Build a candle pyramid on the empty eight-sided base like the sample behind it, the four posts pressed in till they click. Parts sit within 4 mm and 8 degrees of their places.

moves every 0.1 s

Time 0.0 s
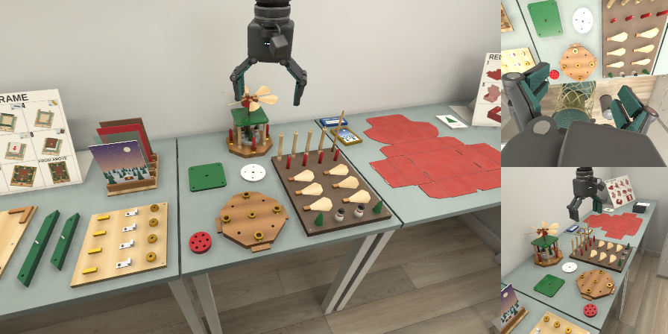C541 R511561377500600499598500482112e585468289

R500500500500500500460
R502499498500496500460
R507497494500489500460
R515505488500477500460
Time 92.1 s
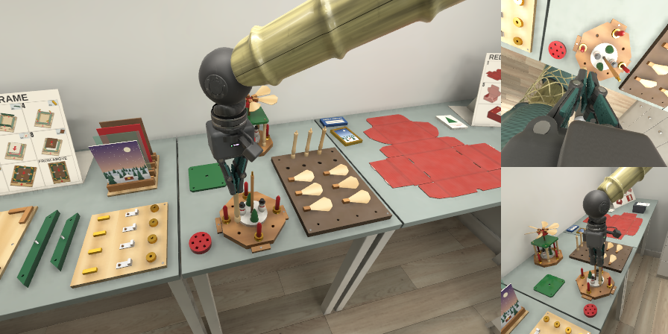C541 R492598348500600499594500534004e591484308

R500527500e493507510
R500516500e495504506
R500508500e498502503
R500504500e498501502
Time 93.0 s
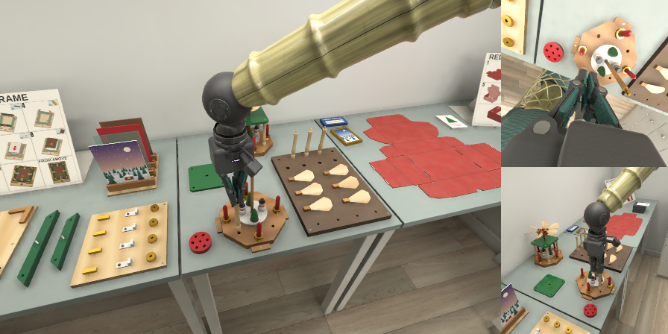C541 R492605348500600499594500534004e589486312

R502506499
R502508499
R500507499
R500507500
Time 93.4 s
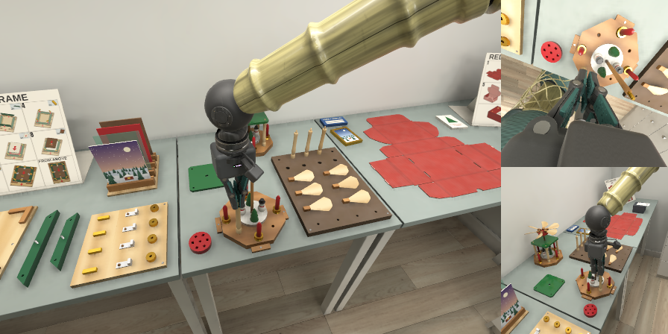C541 R493608348500600499594500534004e588486313

R500507500
R500509500e498504505
R500510499e498505506
R500514500e496505506
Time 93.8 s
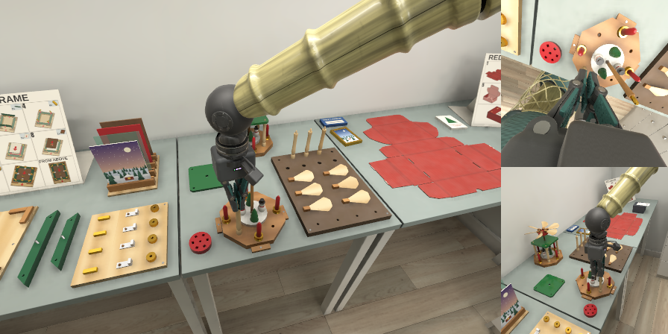C541 R493610348500600499594500534004e588488314

R500515500e495504505
R500515500e495504504
Re496503504
hold
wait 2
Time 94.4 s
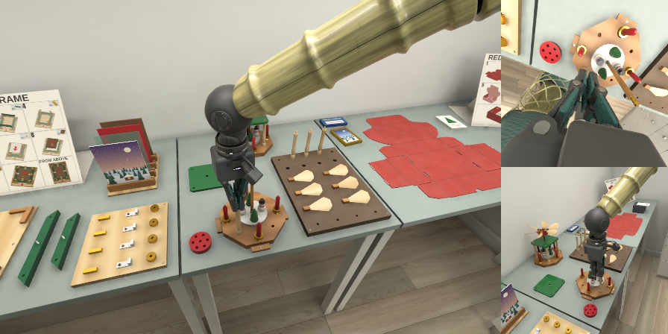C541 R492610348500600499594500534004e588488315

R500508500
R500501500501500500510
R500500500501500500508
hold
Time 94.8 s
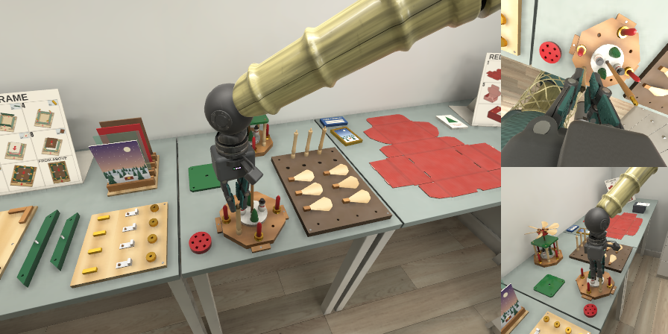C541 R493610348501600499594500534014e587487314

hold
R499498500
R499491500e504499498
R500481500e508497494
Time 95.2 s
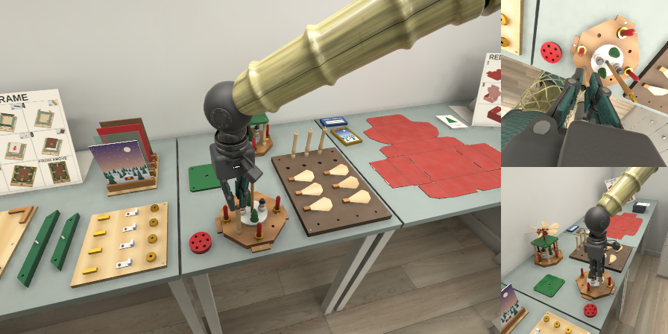C541 R493607348500600499594500534014e588487313

R502468503499500500500e511494489
R504459508499501500505e514492485
R512458521e518497488
R520464535e521503494
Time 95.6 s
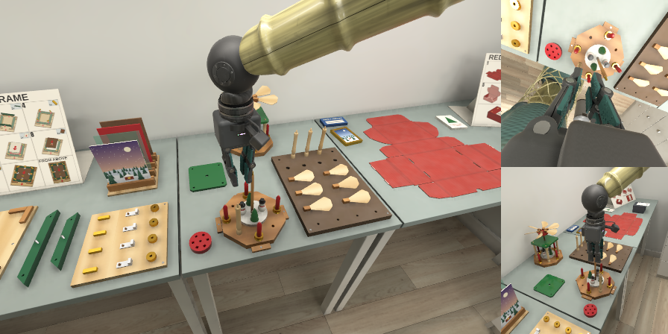C541 R496590354500600499594500533019e594484308

R527474547e520509501
R530485552e517513506
R531493554e514516510
R532497554501500499500e511517512
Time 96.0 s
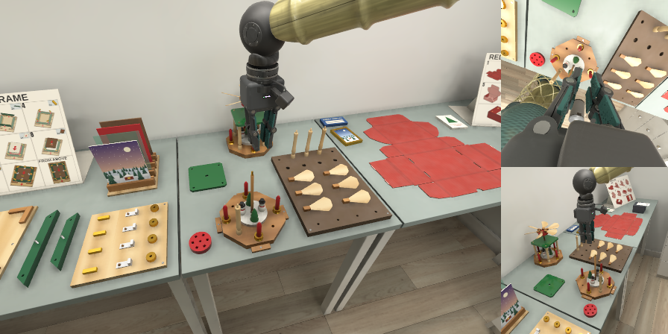C541 R509584376500600498594501533019e602490310

R532502555e508518514
R531505555e506520516
R531509554e504521517
R531512554e502522518
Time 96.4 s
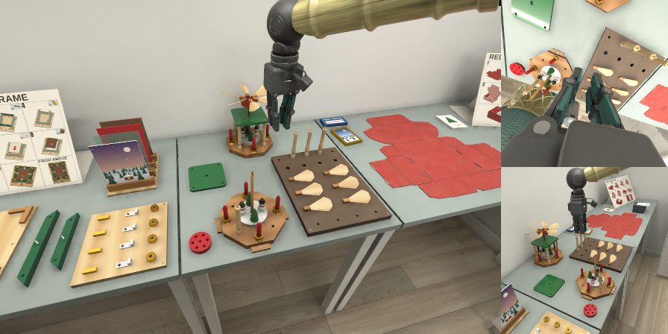C541 R523586399500600498594501533019e605498317

R531515553e500524520
R530519552e498525520
R528524549e497526520
R524526543e496526520
